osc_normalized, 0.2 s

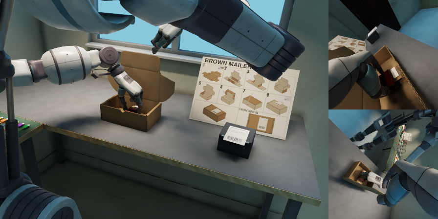R 666 -75 329, 35 51 -78, -92 35 -19, 26, tips 22 26 153, 22 91 155, 9 55 93. L 612 27 49, 15 -1 -99, 8 100 1, 32, tips 21 -21 153, 22 -92 155, 9 -55 79. Base. Camera -349 -413 575, 86 26 -44, 31 -95 5

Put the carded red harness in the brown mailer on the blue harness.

[0.000, 0.000, 0.000, 0.000, 0.000, 0.000, 0.55, 0.000, 0.000, 0.000, 0.000, 0.000, 0.000, 0.000, 0.000, 0.000, 0.001, 0.001, -0.003, 0.000, 0.000, 0.000, 0.72, -0.008, 0.082, 0.015, -0.009, -0.078, 0.016, 0.000, 0.000, 0.000, 0.000, 0.000, 0.000]
